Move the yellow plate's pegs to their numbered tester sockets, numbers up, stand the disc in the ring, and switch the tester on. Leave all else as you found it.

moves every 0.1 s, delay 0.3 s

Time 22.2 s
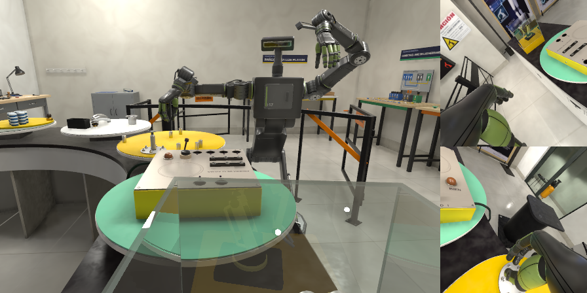C515 R442549546500600500423500436012t515533624i524560626m506560625r490540566l478539559e449522638 L605491537500600500501500600096t515512623i521394624m504394625r487393622l472396602e669475590

R545498469500498500500
R546498468500498500500
R546498469499498500500
R546498469499498500500
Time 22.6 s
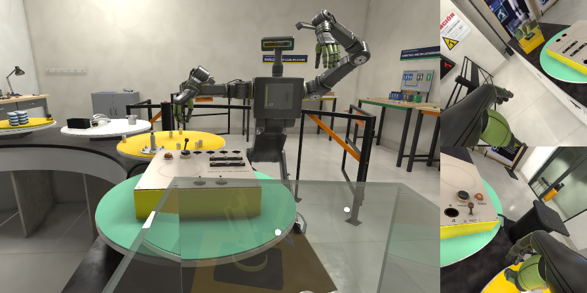C515 R461549532500600501425500434012t515533624i524560626m506560625r490540566l478539559e453523621 L605491537500600500501500600096t515512623i521394624m504394625r487393622l472396602e669475590

R545498469500498500500e526496460
R545498469
R545498469499499500500
R546499469499498500500
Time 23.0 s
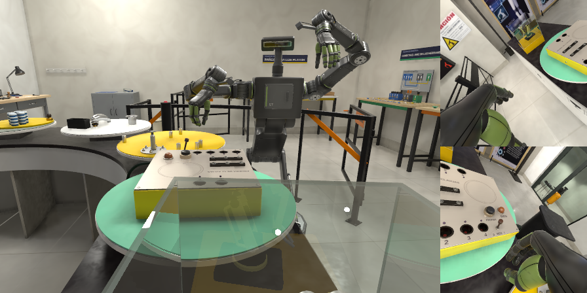C515 R481548518500600500427500432012t515533624i524560626m506560625r490540566l478539559e462524603 L605491537500600500501500600096t515512623i521394624m504394625r487393622l472396602e669475590

R546498469
R546498469500499500500
R546498469500498500500
R545498469
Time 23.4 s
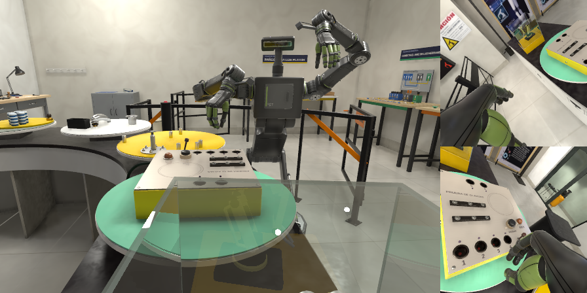C515 R500548505500600500428500430012t515533624i524560626m506560625r490540566l478539559e476522587 L605491537500600500501500600096t515512623i521394624m504394625r487393622l472396602e669475590

R541498472e548490480
R535498476499499500500
R526497482
R517498489
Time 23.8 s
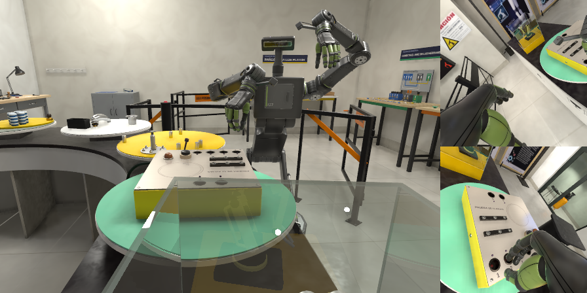C515 R520548491500600501430501429012t515533624i524560626m506560625r490540566l478539559e496520574 L605491537500600500501500600096t515512623i521394624m504394625r487393622l472396602e669475590

R507498496
R501499500
R499499501499500500500
hold
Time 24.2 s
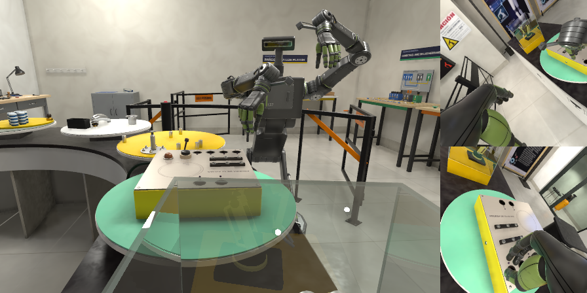C515 R530548484500600501430501429012t515533624i524560626m506560625r490540566l478539559e512516569 L606491537500600500501500600096t515512623i521394624m504394625r487393622l472396602e669475590

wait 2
R500500502
R499500503
hold
R499499502
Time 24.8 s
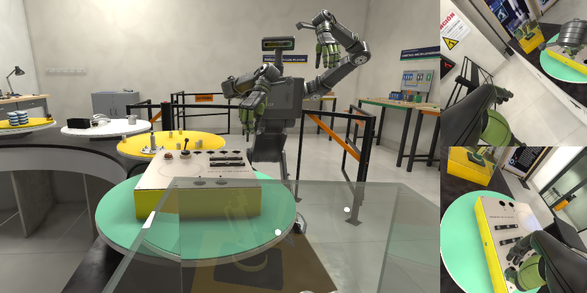C515 R530548484500600500430500429012t515533624i524560626m506560625r490540566l478539559e512516569 L605491537500600500501500600096t515512623i521394624m504394625r487393622l472396602e669475590

hold
hold
B501501499
B506504496
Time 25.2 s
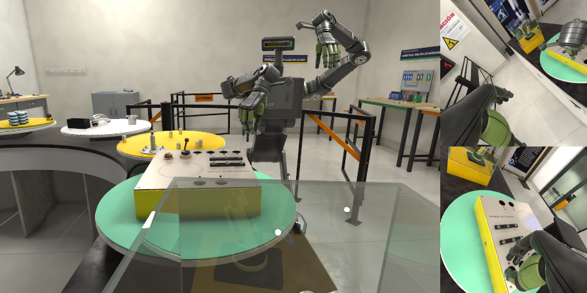C515 R530548484500600500430500429012t515533624i524560626m506560625r490540566l478539559e511517569 L605491537500600500501500600096t515512623i521394624m504394625r487393622l472396602e669475590

B512508492
B520513487
B527518482
B533523478
B538527474
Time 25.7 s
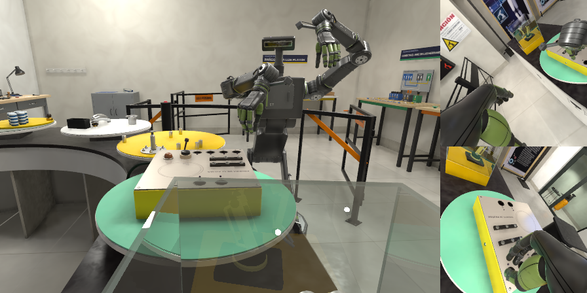C515 R529548483500600500429500429012t515533624i524560626m506560625r490540566l478539559e512517568 L605490535500600499503501600096t515512623i521394624m504394625r487393622l472396602e670475587

B544529470
B549532467
B552534465
B555536463
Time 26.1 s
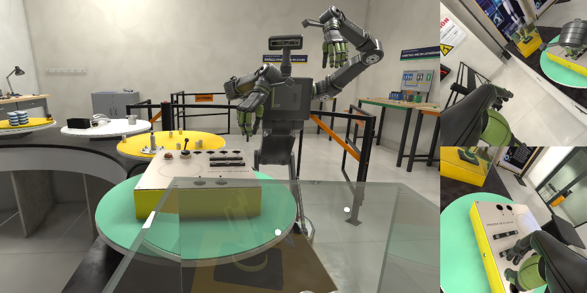C515 R527548472500600500425500434012t515533624i524560626m506560625r490540566l478539559e516517558 L607491519500600500509500600096t515512623i521394624m504394625r487393622l472396602e675475568

B557538462
B558539462
B559538461
B558538461
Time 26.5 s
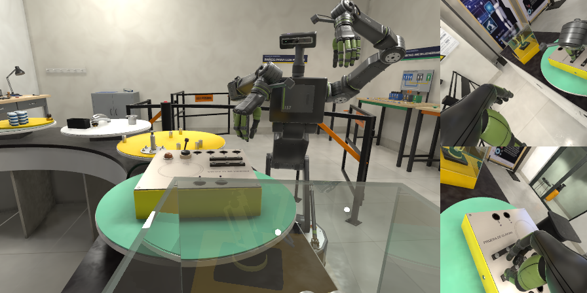C515 R522548456500600500418500442012t515533624i524560626m506560625r490540566l478539559e520517543 L606491495500600500519500598096t515512623i521394624m504394625r487393622l472396602e679475536

B556537462
B554535464
B551533466
B546531469
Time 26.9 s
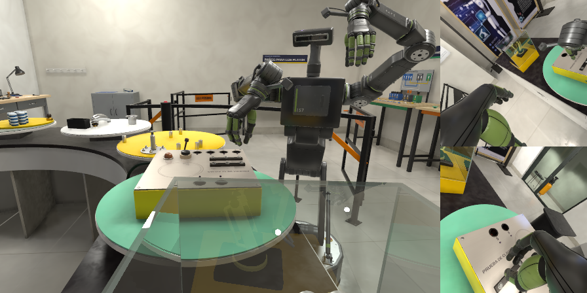C515 R515548439500600500412500452012t515533624i524560626m506560625r490540566l478539559e522517526 L603491467500600500531500595096t515512623i521394624m504394625r487393622l472396602e680475500

B541528472
B536524476
B530520480
B523516484
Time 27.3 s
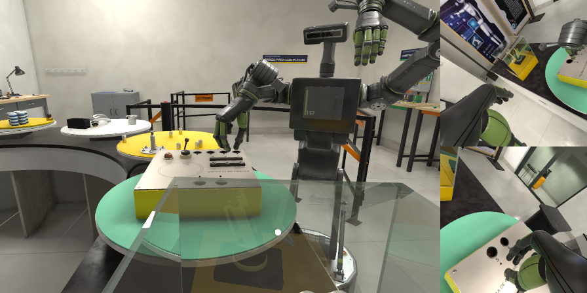C515 R507548424500600500408500461012t515533624i524560626m506560625r490540566l478539559e523517511 L597491443500600500540500592096t515512623i521394624m504394625r487393622l472396602e677475469

B516511489
B509506494
hold
hold
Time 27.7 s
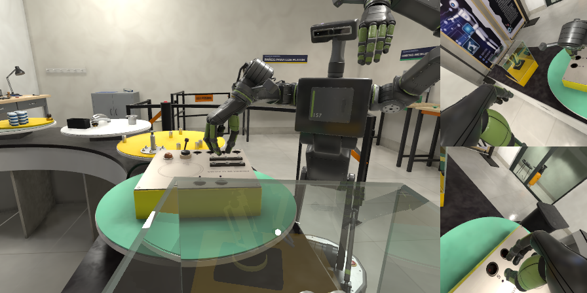C515 R501548416500600500406500467012t515533624i524560626m506560625r490540566l478539559e522517501 L593491429500600500546500589096t515512623i521394624m504394625r487393622l472396602e674475450

hold
hold
hold
hold
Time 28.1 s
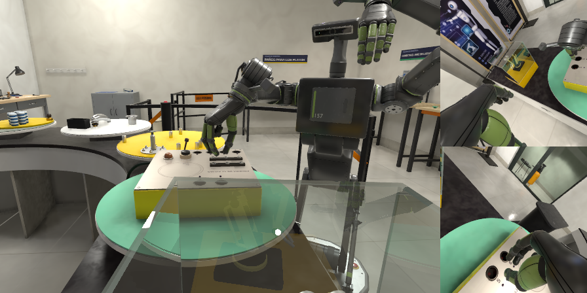C515 R500548415500600500405500468012t515533624i524560626m506560625r490540566l478539559e522517500 L592490428500600500547500588096t515512623i521394624m504394625r487393622l472396602e673474446

hold
hold
hold
hold
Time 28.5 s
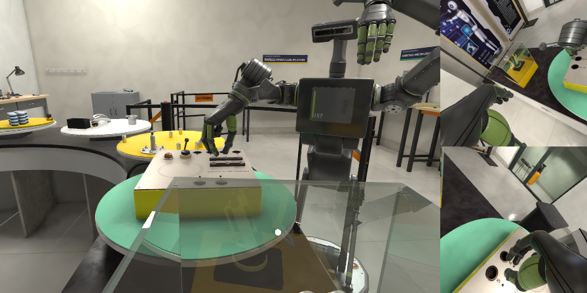C515 R500548415500600500405500468012t515533624i524560626m506560625r490540566l478539559e523517499 L592491427500600500547500588096t515512623i521394624m504394625r487393622l472396602e673475446

R496499508t500490500i500510500m500510500
R492499517
R485499528500501500500
R479499537500502500500
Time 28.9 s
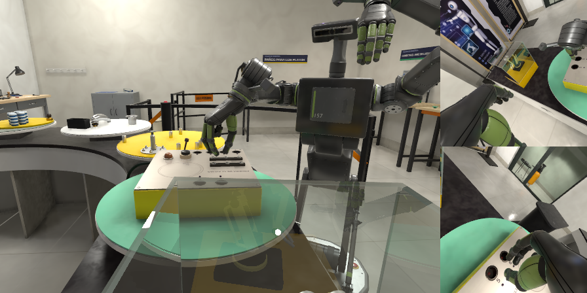C515 R500548415500600500405500468012t515533624i524560626m506560625r490540566l478539559e523517499 L592490428500600500547500588096t515512623i521394624m504394625r487393622l472396602e673475446

R475499544500503500500 L500499502
R473499548
R473499549500502499500e473505542
R473500548500503499500e477502542
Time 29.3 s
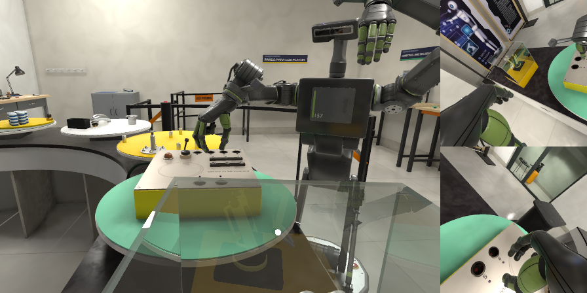C515 R494548426500600500405500470031t515524624i524570626m506570625r490540566l478539559e513519509 L592491428500600500547500588096t515512623i521394624m504394625r487393622l472396602e673475446

R474499548501503500500
R475499548501503500500
R476499549500503500500
R476499550500503500500
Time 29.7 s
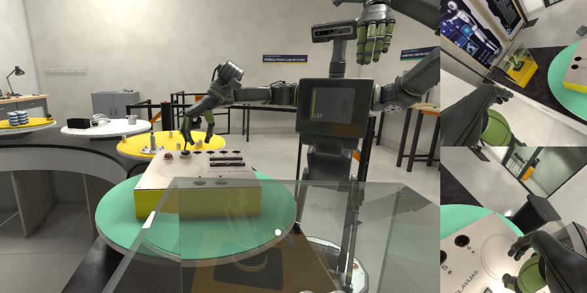C515 R482548446500600499404500473032t515524624i524570626m506570625r490540566l478539559e501522528 L591491428500600500547500588096t515512623i521394624m504394625r487393622l472396602e673475446

R477498550501503500500
R479499550501503500500
R479499550500504500500
R479499550500504500500
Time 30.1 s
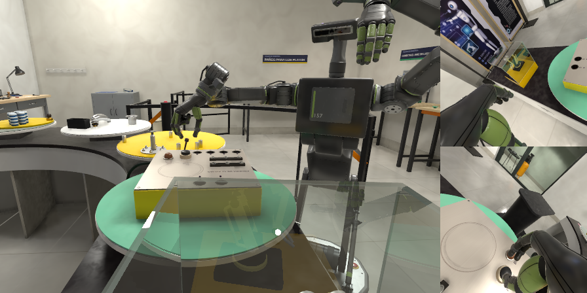C515 R470548467500600499403500478032t515524624i524570626m506570625r490540566l478539559e494523547 L591491428500600500547500588096t515512623i521394624m504394625r487393622l472396602e673475446

R480500550501504500500
R481501551501503500500
R483503551500503500500
R485504552500504500500
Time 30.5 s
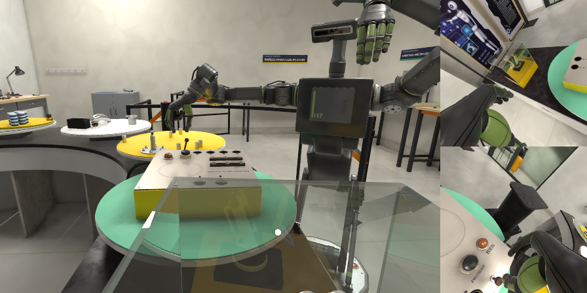C515 R460549488500600499401500483032t515524624i524570626m506570625r490540566l478539559e494524567 L591491428500600500547500588096t515512623i521394624m504394625r487393622l472396602e673475446

R487505552500504500500
R487505553500504500500
R488505553500504500500
R488505553500504500500e519495536
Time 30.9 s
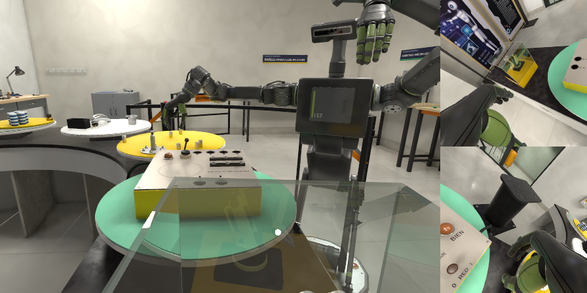C515 R452551510500600500401500488032t515524624i524570626m506570625r490540566l478539559e497523586 L591491428500600500547500588096t515512623i521394624m504394625r487393622l472396602e673475446

R488505552500504500500
R488505552500504500500
R489506554501504500500
R490505554500504500500
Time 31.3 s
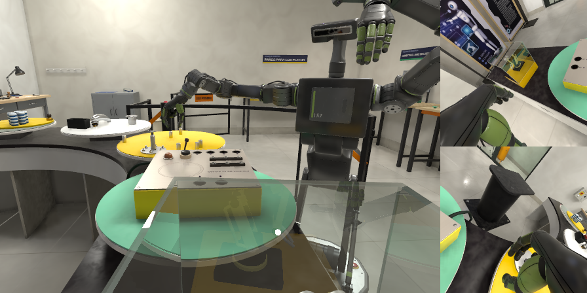C515 R446554533500600500400500494032t515524624i524570626m506570625r490540566l478539559e506519603 L591491428500600500547500588096t515512623i521394624m504394625r487393622l472396602e673475446

R491505553500504500500
R492505553500504500500
R494505554500503500500e520500518
R495505554500503500500e519502516
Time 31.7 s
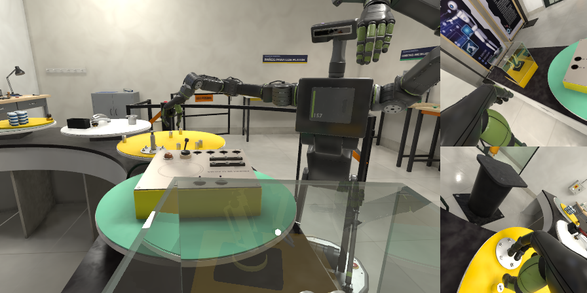C515 R441557556500600500400500500032t515524624i524570626m506570625r490540566l478539559e515517615 L591491428500600500547500588096t515512623i521394624m504394625r487393622l472396602e673475446

R495505554500504501500e519503515
R495505554501504501500
R495505554500503500500
R496506553500503500500
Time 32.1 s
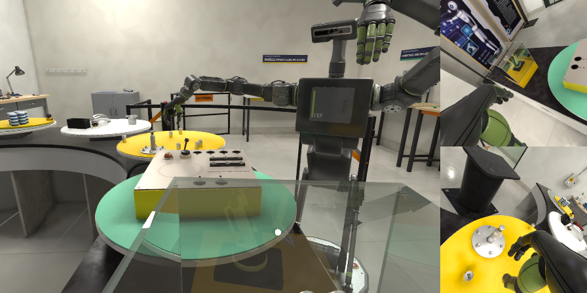C515 R437560579501600499400501505032t515524624i524570626m506570625r490540566l478539559e524517623 L591491428500600500547500588096t515512623i521394624m504394625r487393622l472396602e673475446

R498505553500504500500
R499505554500504500500
R500505554501503500500
R501505554501503501500
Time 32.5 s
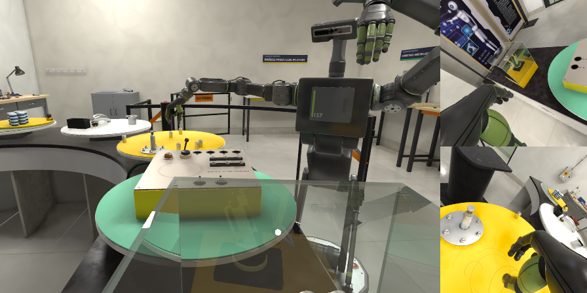C515 R435563603500600500400501510032t515524624i524570626m506570625r490540566l478539559e531517628 L591490428500600500547500588096t515512623i521394624m504394625r487393622l472396602e673475446

R501505554500503501500
R502505554500503500500
R502505553501502500500
R502505552501502500500
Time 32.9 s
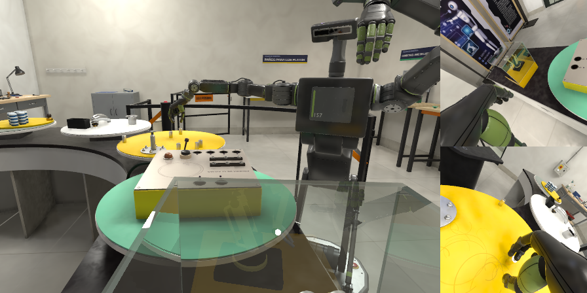C515 R434566626500600500401500515032t515524624i524570626m506570625r490540566l478539559e534519630 L591490428500600500547500588096t515512623i521394624m504394625r487393622l472396602e673475446

R501505548501502501500
R501506540501502501500
R501509525
R501511511
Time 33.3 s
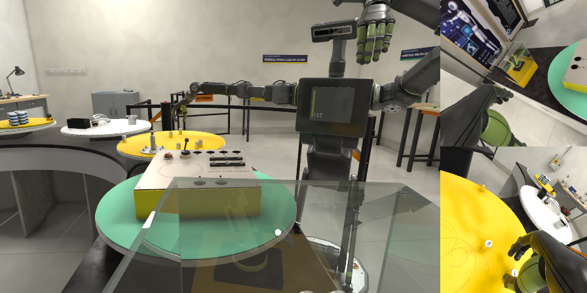C515 R435569650501600499402501518032t515524624i524570626m506570625r490540566l478539559e532523629 L591490428500600500547500588096t515512623i521394624m504394625r487393622l472396602e673475446

R501507503
hold
hold
hold
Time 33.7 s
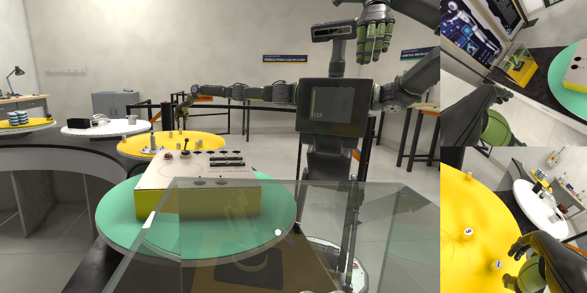C515 R435573662500600500402500520032t515524624i524570626m506570625r490540566l478539559e526526625 L591490428500600500547500588096t515512623i521394624m504394625r487393622l472396602e673475446

hold
hold
R501498497
R501498496
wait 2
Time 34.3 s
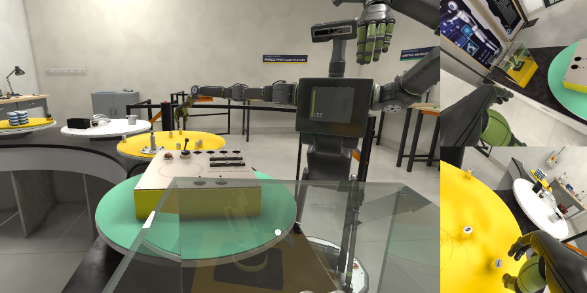C515 R435574662500600500402500520032t515524624i524570626m506570625r490540566l478539559e526526625 L591490428500600500547500588096t515512623i521394624m504394625r487393622l472396602e673475446

R499505496
R498511494
R497516492
R497519492
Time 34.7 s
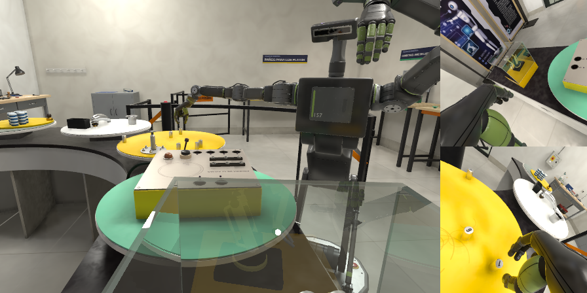C515 R435574662500600500402500520032t515524624i524570626m506570625r490540566l478539559e527526626 L591490428500600500547500588096t515512623i521394624m504394625r487393622l472396602e673475446

R498517495
R501512498
R502506499
hold
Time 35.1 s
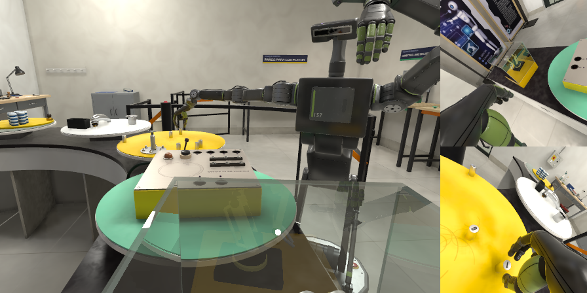C515 R433581659500600500402500520032t515524624i524570626m506570625r490540566l478539559e526530625 L591490428500600500547500588096t515512623i521394624m504394625r487393622l472396602e673475446

hold
hold
Rt500505500i500494500m500495500
Rm500490500
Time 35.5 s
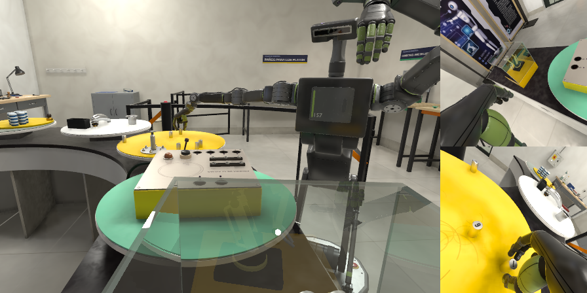C515 R433584659500600500402500520032t515524624i524570626m506570625r490540566l478539559e526532624 L591490428500600500547500588096t515512623i521394624m504394625r487393622l472396602e673475446

Rt500505500i500494500m500494500
Rt500504500i500494500m500495500
Rt500504500m500501500
hold
Rt500501499m500499499
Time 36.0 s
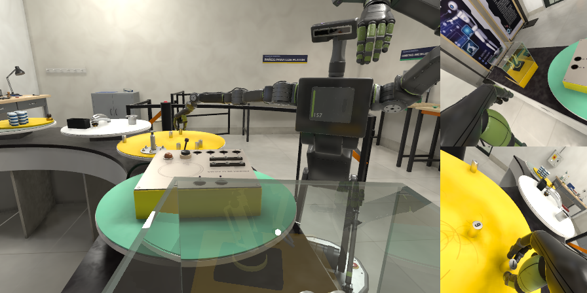C515 R433584659500600500402500520021t515528624i524565626m506563625r490540566l478539559e526532624 L591490428500600500547500588096t515512623i521394624m504394625r487393622l472396602e673475446

Rt501506498i499495498m500495499r500500498l501500499
Rt501511496i498492497m500493497r500500497l501500497
Rt501513496
R501497498t501511497i499494498m500495498r500500497
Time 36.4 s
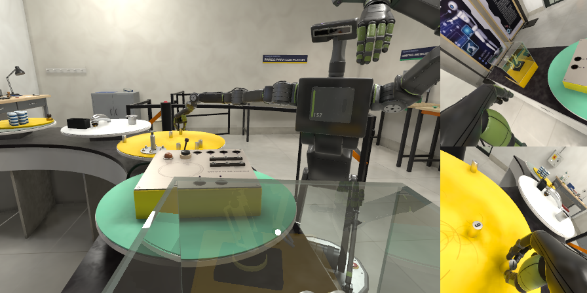C515 R433584659500600500402500520017t515530624i524562626m506564625r490540566l478539559e526532624 L591490428500600500547500588096t515512623i521394624m504394625r487393622l472396602e673475446

R501489498t501508498i499495498m500497499r500500497l501501498
R501480498l501501498
R499470490500499500500i499495499r500500497l501501498
R497465479500497500500t501509498m500496499l500500498
